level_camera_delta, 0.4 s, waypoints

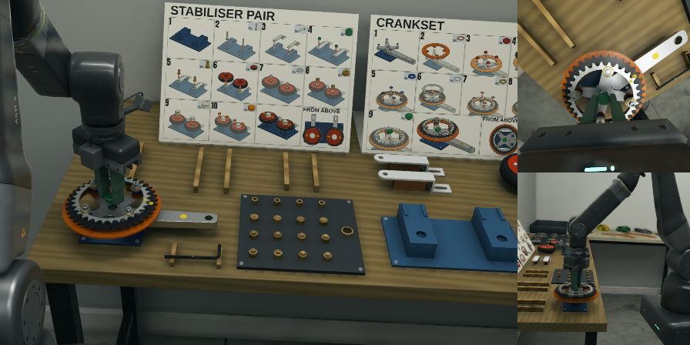R -221 664 867, 0 100 0, 84 0 -54, 21. Base. Camera 737, 3 57 82, 100 -5 0

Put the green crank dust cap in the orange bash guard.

R500514499500500500479 B500500500
